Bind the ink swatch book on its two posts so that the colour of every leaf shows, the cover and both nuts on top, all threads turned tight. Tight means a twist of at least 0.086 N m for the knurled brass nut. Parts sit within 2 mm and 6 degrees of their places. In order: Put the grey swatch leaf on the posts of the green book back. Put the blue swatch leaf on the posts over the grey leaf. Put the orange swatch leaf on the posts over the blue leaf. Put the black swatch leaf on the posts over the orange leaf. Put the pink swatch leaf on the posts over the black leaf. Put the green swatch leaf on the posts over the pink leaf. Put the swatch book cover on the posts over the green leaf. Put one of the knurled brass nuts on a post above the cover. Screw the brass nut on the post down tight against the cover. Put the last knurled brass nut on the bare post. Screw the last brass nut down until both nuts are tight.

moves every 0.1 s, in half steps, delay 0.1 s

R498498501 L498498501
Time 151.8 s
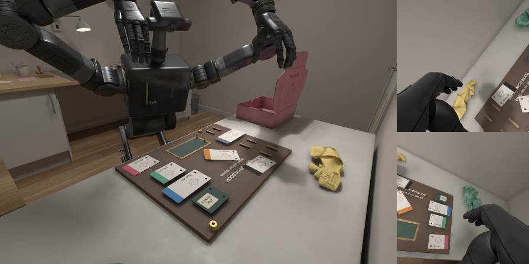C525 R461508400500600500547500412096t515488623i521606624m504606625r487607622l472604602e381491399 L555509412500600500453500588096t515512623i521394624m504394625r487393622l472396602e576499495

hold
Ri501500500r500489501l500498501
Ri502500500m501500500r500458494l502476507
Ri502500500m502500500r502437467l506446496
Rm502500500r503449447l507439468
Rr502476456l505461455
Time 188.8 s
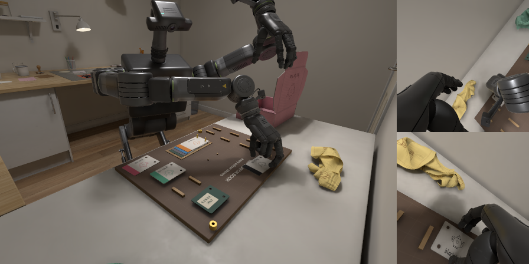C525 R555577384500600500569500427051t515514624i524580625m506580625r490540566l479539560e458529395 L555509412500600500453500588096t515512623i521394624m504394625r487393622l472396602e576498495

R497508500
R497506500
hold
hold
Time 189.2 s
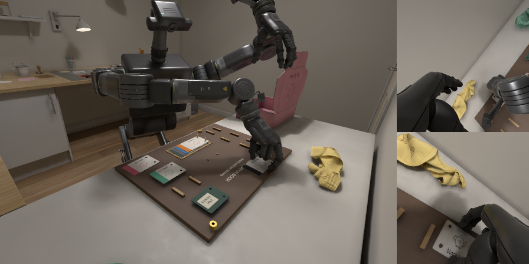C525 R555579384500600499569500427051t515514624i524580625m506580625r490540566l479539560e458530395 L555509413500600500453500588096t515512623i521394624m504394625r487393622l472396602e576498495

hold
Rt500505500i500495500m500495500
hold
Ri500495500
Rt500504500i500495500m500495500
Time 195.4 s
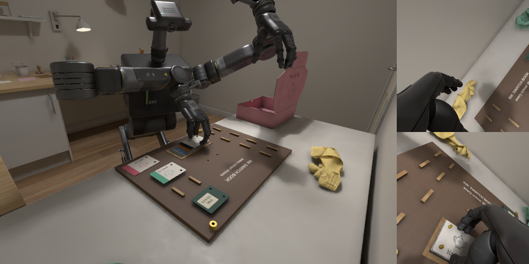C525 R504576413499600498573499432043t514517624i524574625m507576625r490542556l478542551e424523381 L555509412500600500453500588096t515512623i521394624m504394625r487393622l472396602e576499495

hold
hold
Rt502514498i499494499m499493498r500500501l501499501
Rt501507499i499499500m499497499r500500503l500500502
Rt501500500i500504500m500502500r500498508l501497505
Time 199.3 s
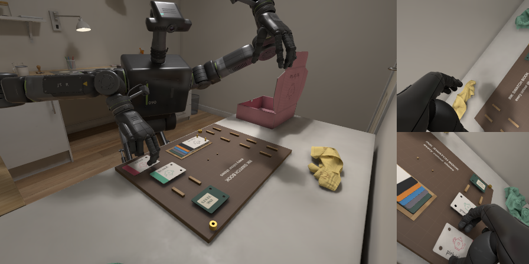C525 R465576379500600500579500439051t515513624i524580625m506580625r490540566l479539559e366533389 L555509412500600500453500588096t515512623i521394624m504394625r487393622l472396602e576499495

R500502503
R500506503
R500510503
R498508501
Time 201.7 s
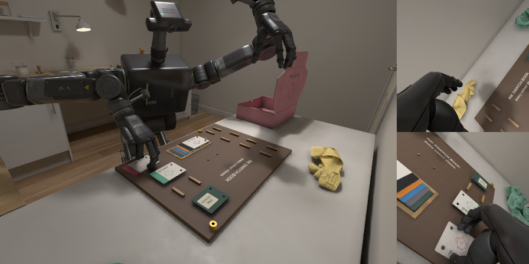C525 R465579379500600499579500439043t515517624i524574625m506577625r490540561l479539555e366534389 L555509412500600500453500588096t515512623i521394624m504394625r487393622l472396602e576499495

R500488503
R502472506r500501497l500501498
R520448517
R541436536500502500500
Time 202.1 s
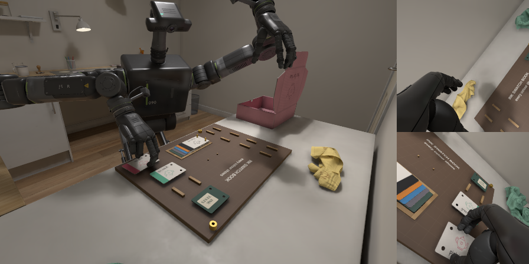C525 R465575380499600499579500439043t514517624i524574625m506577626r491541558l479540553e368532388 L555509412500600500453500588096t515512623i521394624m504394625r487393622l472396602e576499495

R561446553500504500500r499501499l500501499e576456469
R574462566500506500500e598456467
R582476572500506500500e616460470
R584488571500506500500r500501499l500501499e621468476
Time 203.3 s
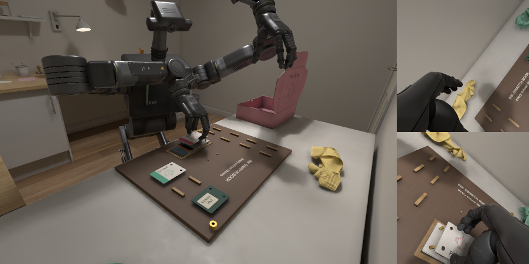C525 R503571411500600499573500432043t514517624i524574625m506577626r490542556l478542551e420520381 L555509412500600500453500588096t515512623i521394624m504394625r487393622l472396602e576499495

hold
hold
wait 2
R497498500
R494498500
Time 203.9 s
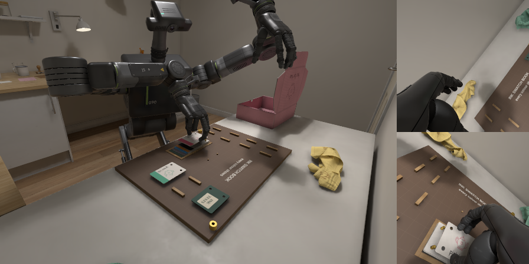C525 R503572411500600499573500432043t514517624i524574625m506577626r490542556l478542551e420520380 L555509412500600500453500588096t515512623i521394624m504394625r487393622l472396602e576499495

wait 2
R498498501
hold
R500498503
R502498506
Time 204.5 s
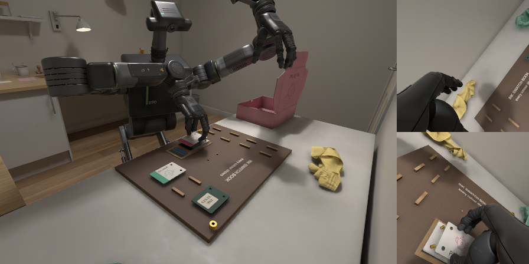C525 R502572411500600499573500432043t514517624i524574625m506577626r490542556l478542551e420520380 L555509412500600500453500588096t515512623i521394624m504394625r487393622l472396602e576499495

R504498507497500500500
R505498509
R505500509
R505500509
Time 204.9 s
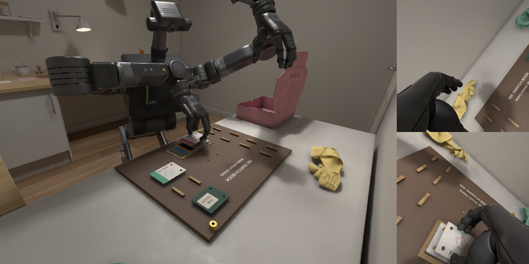C525 R504572412500600498574499432043t514517624i524574625m506577626r490542556l478542551e423520381 L555509413500600500453500588096t515512623i521394624m504394625r487393622l472396602e576499495

R502502509
R501502507
R500504503
R498506501
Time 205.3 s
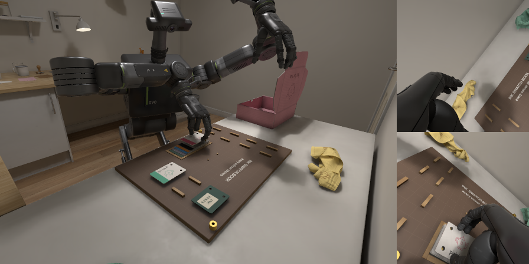C525 R505573414500600498574499432043t514517624i524574625m506577626r490542556l478542551e424520381 L555509412500600500453500588096t515512623i521394624m504394625r487393622l472396602e576499495

R497508500
R497508500
R497506500
R498504501
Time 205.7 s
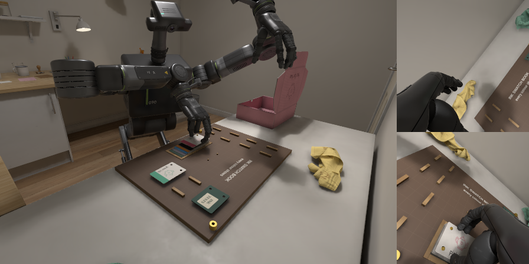C525 R505575413500600498574499432043t514517624i524574625m506577626r490542556l478542551e424522381 L555509412500600500453500588096t515512623i521394624m504394625r487393622l472396602e576499495

hold
hold
R497500503
hold
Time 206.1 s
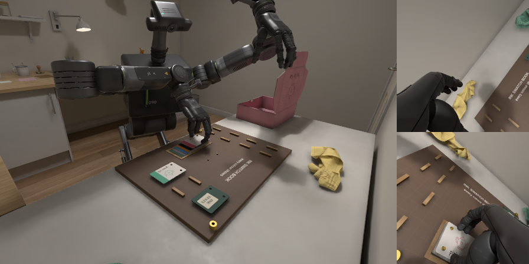C525 R505575413500600498573499432043t514517624i524574625m506577626r490542556l478542551e425522381 L555509412500600500453500588096t515512623i521394624m504394625r487393622l472396602e576499495

hold
R497498500
R497498500
R497500500
R498502501
hold
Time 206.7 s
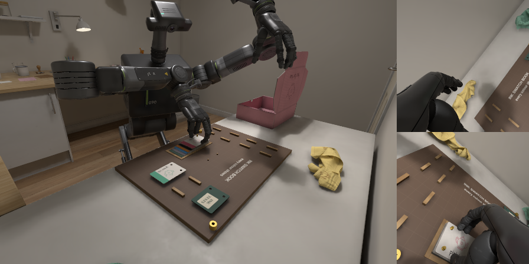C525 R504576413500600498573499432043t514517624i524574625m507577626r490542556l478542551e425522381 L555509412500600500453500588096t515512623i521394624m504394625r487393622l472396602e576499495

R498500501
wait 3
Rt502514498i499494499m500492498l500500501
Rt502507499i500499500m500497499r500498502l501498502
Rt501499500i500504500m500501500r500498505l501497507
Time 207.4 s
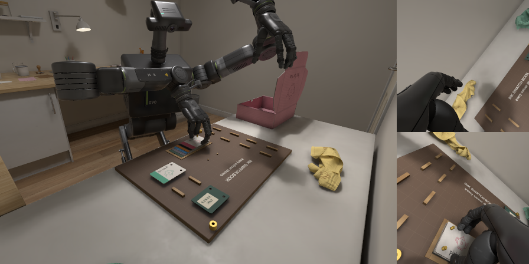C525 R505576414500600498573499432043t514517624i524574625m507577626r490542557l478542552e425522381 L555509412500600500453500588096t515512623i521394624m504394625r487393622l472396602e576499495

Rt501496500i500506500m500503500r500498509l501498507
Ri500506500m500503500l500499506
Rt501495500
Ri500501500
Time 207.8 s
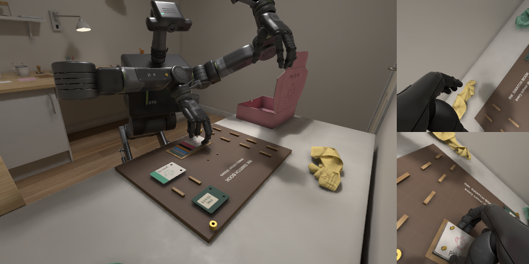C525 R505576414500600498574499432051t515514624i524580625m507580626r490540565l478539559e425522381 L555509412500600500453500588096t515512623i521394624m504394625r487393622l472396602e576499495

Rr500500501
R498496501t500501500
R498494501
R497486500
R495476497
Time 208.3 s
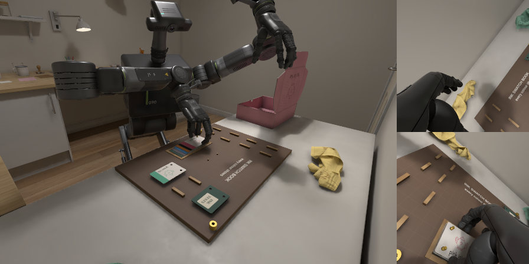C525 R505575414500600498574499432052t515513624i524580625m507580626r490540566l478539559e425522381 L555509412500600500453500588096t515512623i521394624m504394625r487393622l472396602e576499495

R488466476e474484501
R476462450e444484495
R465464425
R459476412501498502500
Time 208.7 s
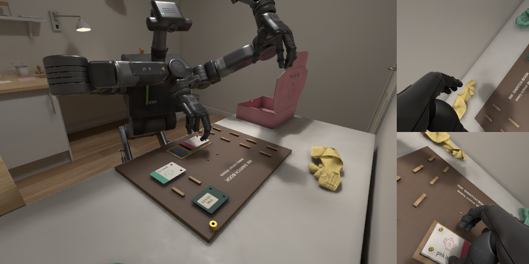C525 R501569406500600498573499432051t515514624i524580625m507580626r490540566l478539559e414519380 L555509413500600500453500588096t515512623i521394624m504394625r487393622l472396602e576499495

R457486403
R457494403502498499500
R457502403e422522504
R457510406500498500500
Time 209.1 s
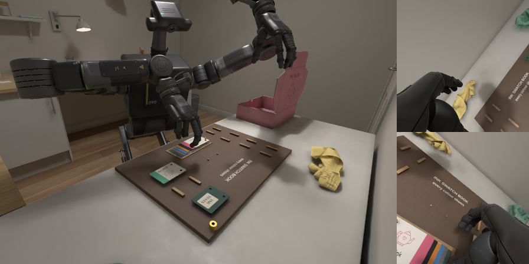C525 R493567386500600499574500433051t515514624i524580625m507580626r490540566l478539559e396524380 L555509412500600500453500588096t515512623i521394624m504394625r487393622l472396602e576499495

R461516415500498500500
R469526429
R477528451
R486524475
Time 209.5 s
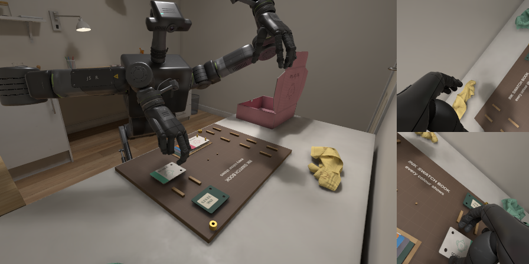C525 R485571368500600500575500434051t515514624i524580625m507580626r490540566l478539559e387529381 L555509412500600500453500588096t515512623i521394624m504394625r487393622l472396602e576499495

R495514491
R500506500
hold
hold
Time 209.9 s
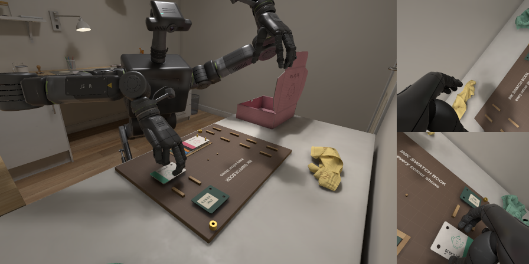C525 R484574366500600500575500434051t515514624i524580625m507580626r490540566l478539559e386530381 L555509412500600500453500588096t515512623i521394624m504394625r487393622l472396602e576499495

hold
hold
hold
R500496503
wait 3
R500500503
R501504502
R500508500
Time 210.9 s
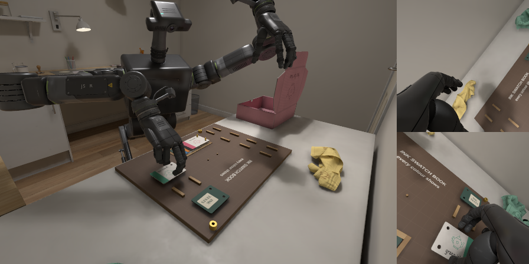C525 R485574367500600500575500434051t515514624i524580625m507580626r490540566l478539559e387530381 L555509412500600500453500588096t515512623i521394624m504394625r487393622l472396602e576499495

R498510501498498501500
R498508501
R498508501
R498506501
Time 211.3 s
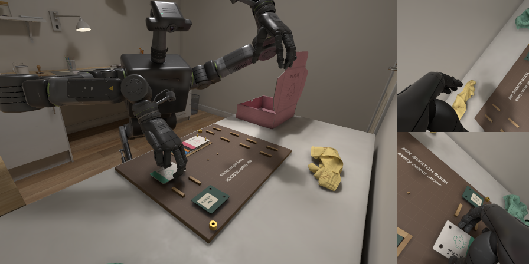C525 R485577366499600499576500435051t515514624i524580625m507580626r490540566l478539559e387531381 L555509412500600500453500588096t515512623i521394624m504394625r487393622l472396602e576499495

hold
hold
Rt500505500m500499500
hold
hold
Rt500505500
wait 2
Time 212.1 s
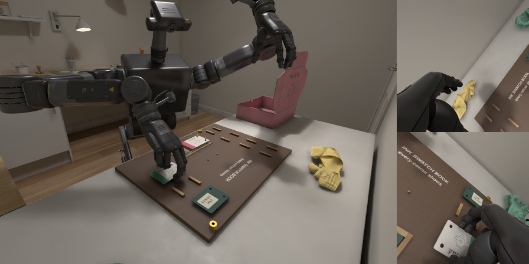C525 R485577366499600499576500435048t515517625i524580625m507580626r490540566l478539559e387532381 L555509412500600500453500588096t515512623i521394624m504394625r487393622l472396602e576499495

Rt500505500
hold
hold
Rt500505500
hold
hold
Rt500505500
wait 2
Rt500503499i500498500m500498499
Rt501509498i500495500m500495499r500501498l501500499
Rt501511498m500494499r500500497l501500497
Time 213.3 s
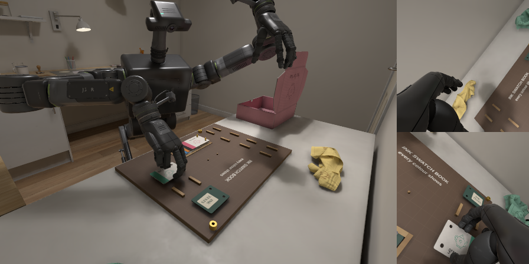C525 R485577366499600499576500435045t515519624i524579626m507579625r490540566l479539559e387532381 L555509412500600500453500588096t515512623i521394624m504394625r487393622l472396602e576499495

Rt501511498i499495499
Rt501512498m499494499r500500497
Rt501513498i499497500m499493499r500500497l500500498
Rt501514497i500496499l500500498
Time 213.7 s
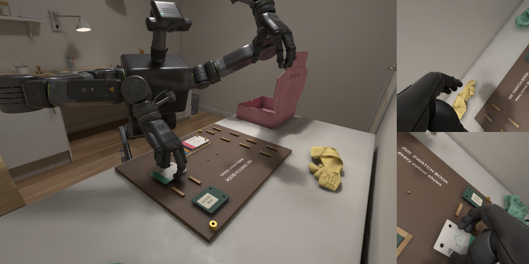C525 R485577366500600499576500435043t515520624i523577625m506580625r490540562l479539556e387532381 L555509412500600500453500588096t515512623i521394624m504394625r487393622l472396602e576499495

R498494501t501516497m500492499r500500497l501501498
R498482501i500495499m500491498l501501498
R505462515e508476501
R514446541r500501498l500500498e518464500
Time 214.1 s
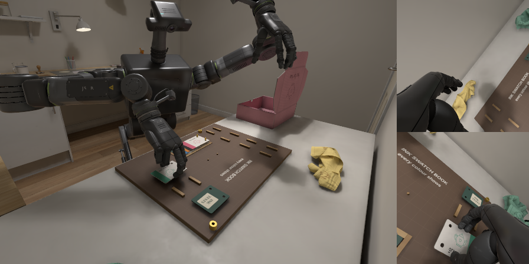C525 R485574367499600499576500435043t515521624i524577625m507580626r490540559l479540553e387529381 L555509412500600500453500588096t515512623i521394624m504394625r487393622l472396602e576499495

R525446566500502500500
R532460583
R535474591500502500500r499501499l500501499
R538486597
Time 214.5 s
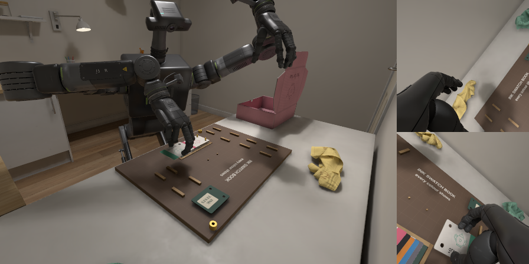C525 R491565383499600499575500434043t515521624i524577625m507580626r490541558l479540552e396523380 L555509412500600500453500588096t515512623i521394624m504394625r487393622l472396602e576499495

R538496597499502498500e568476497
R536506598r500501499l500501499e577480500
R533514588502502499500e576488503
R527524572e566498504
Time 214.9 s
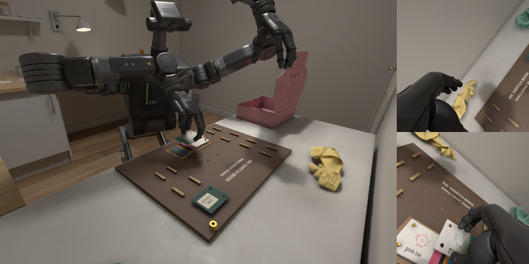C525 R499566403500600499574499433043t515521624i524577625m507580626r490542556l478542551e412518380 L555509413500600500453500588096t515512623i521394624m504394625r487393622l472396602e576499495

R516528550
R506524526
R501516510
R498506504
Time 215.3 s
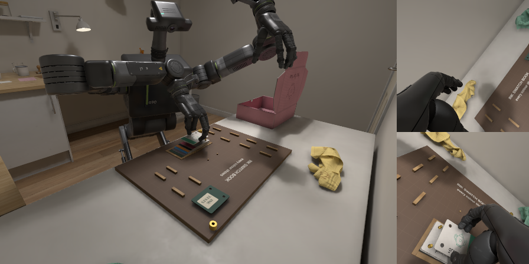C525 R502571410500600499574499432043t515521624i524577625m507580626r490542556l478542551e419520380 L555509412500600500453500588096t515512623i521394624m504394625r487393622l472396602e576499495

hold
R498498501
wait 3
R496500498
hold
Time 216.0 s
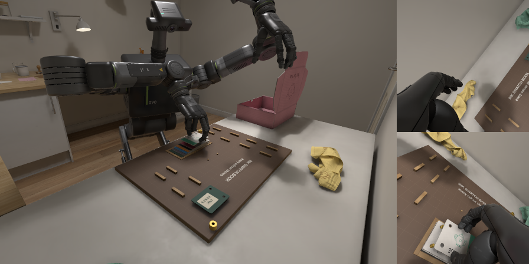C525 R502572410500600499574499432043t515521624i524577625m507580626r490542556l478542551e419520380 L555509412500600500453500588096t515512623i521394624m504394625r487393622l472396602e576499495

R497498500
hold
hold
R500498503
R501498507498502501500
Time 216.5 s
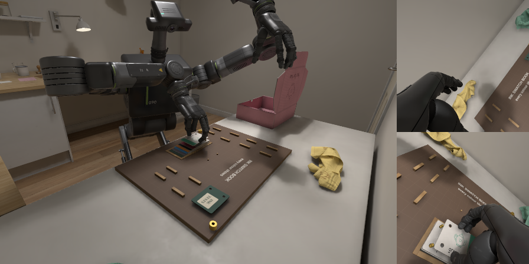C525 R502572410500600499574499432043t515521624i524577625m507580626r490542556l478542551e419520380 L555509412500600500453500588096t515512623i521394624m504394625r487393622l472396602e576499495

R501498510
R502498512
R502500512
R502500509497502500500
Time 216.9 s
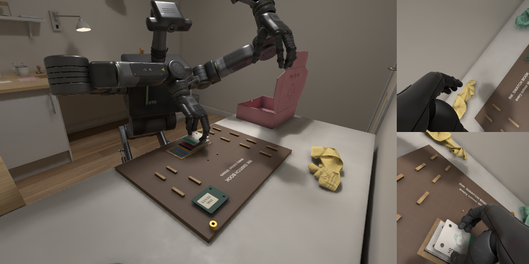C525 R503572412500600499573499432043t515521624i524577625m507580626r490542556l478542551e422519381 L555509412500600500453500588096t515512623i521394624m504394625r487393622l472396602e576499495

R501500507
R500500506
R498504504
R498506504
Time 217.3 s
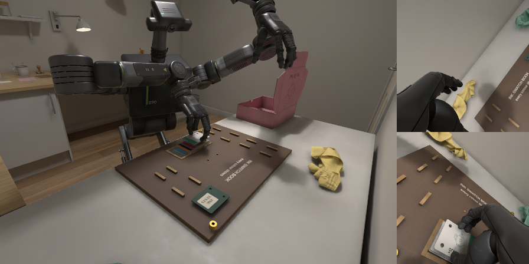C525 R503573413499600497572499431043t515521624i524577625m507580626r490542556l478542551e424519381 L555509413500600500453500588096t515512623i521394624m504394625r487393622l472396602e576499495

R498508501
R497508500
R497506500
R498502501
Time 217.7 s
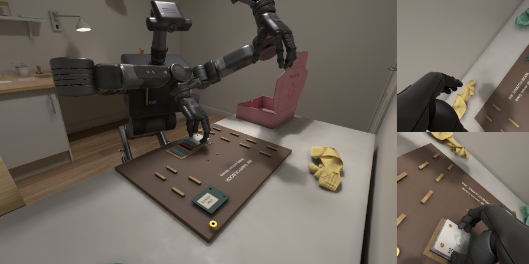C525 R503575413499600497573499431043t515521624i524577625m507580626r490542556l478542551e424521381 L555509412500600500453500588096t515512623i521394624m504394625r487393622l472396602e576499495

hold
R498498501
hold
R497500503
R496500501
hold
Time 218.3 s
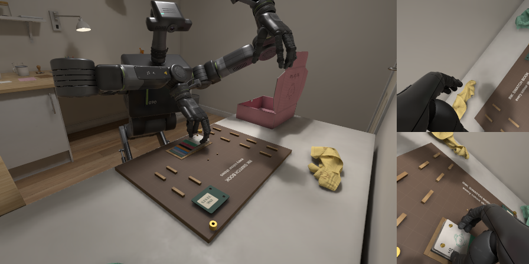C525 R503575414500600497573499431043t515521624i524577625m507580626r490542556l478542551e424521381 L555509412500600500453500588096t515512623i521394624m504394625r487393622l472396602e576499495

hold
R500498500
hold
hold
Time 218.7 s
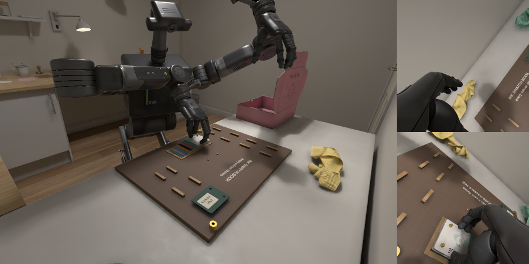C525 R503575413499600497573499431043t515521624i524577625m507580626r490542556l478542551e424521381 L555509412500600500453500588096t515512623i521394624m504394625r487393622l472396602e576499495

hold
Rt501514497i499495500m499492498r500501500l500500501
Rt501506499i500498500m500495499r500499502l501499503
Rt501496500i500502500m500499499r500498507l501498507
Rt500493500i500503500m500500499r500499505l500498505
Rt500492500i500503500r500499503l500499503
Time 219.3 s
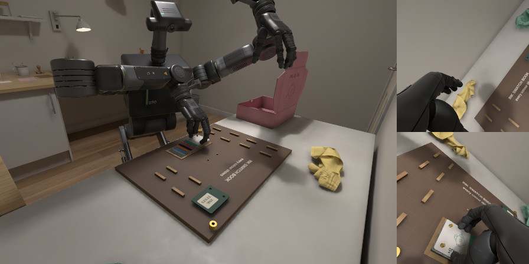C525 R503575413499600497573499431044t515519624i524577625m506579625r490541561l479540555e424521381 L555509412500600500453500588096t515512623i521394624m504394625r487393622l472396602e576499495

Rt500495500m500501500r500500502l500500502
Rt500499500
Rr500500502
Rr500500502l500500501
R497496500r500500502
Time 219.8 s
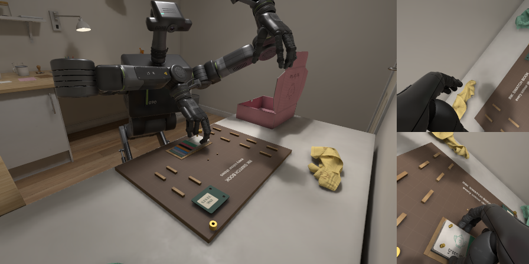C525 R503575413499600497573499431051t515514624i523580625m506580625r490540564l478540558e424521381 L555509412500600500453500588096t515512623i521394624m504394625r487393622l472396602e576499495

R497488500
R499476496r500500501l501500501
R501468476
R504466446
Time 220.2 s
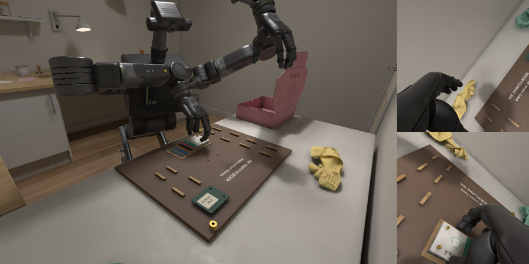C525 R504571411499600497573499431051t515514624i523580625m506580625r490540566l479539560e422519381 L555509413500600500453500588096t515512623i521394624m504394625r487393622l472396602e576499495

R508470420e455496494
R508476404502498499500
R509482400
R509488400502498499500
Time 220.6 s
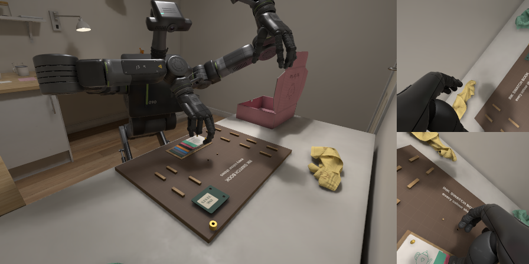C525 R506566392500600498573499432051t515514624i523580625m506580625r490540566l479539560e414520380 L555509412500600500453500588096t515512623i521394624m504394625r487393622l472396602e576499495

R509494400
R510498397500498500500e489514496
R510500397e497514497
R510502397499498498500e503514497
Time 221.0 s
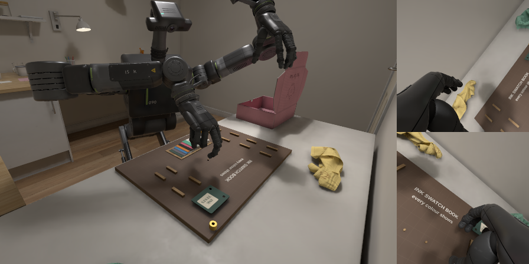C525 R508566370499600499574500433051t515514624i523580625m506580625r490540566l479539560e411523379 L555509412500600500453500588096t515512623i521394624m504394625r487393622l472396602e576499495

R511508399500498497500e509516498
R511512402
R509518408499498498500
R507524425
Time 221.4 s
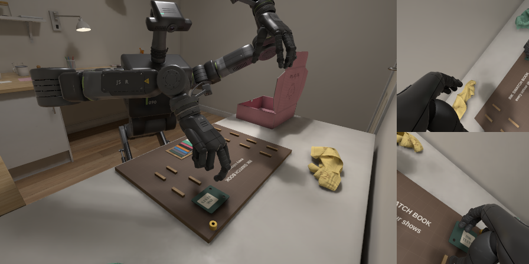C525 R511569349500600500575500434051t515514624i523580625m506580625r490540566l479539560e414527378 L555509412500600500453500588096t515512623i521394624m504394625r487393622l472396602e576499495

R504526449
R501522473
R499514490500500500500
hold
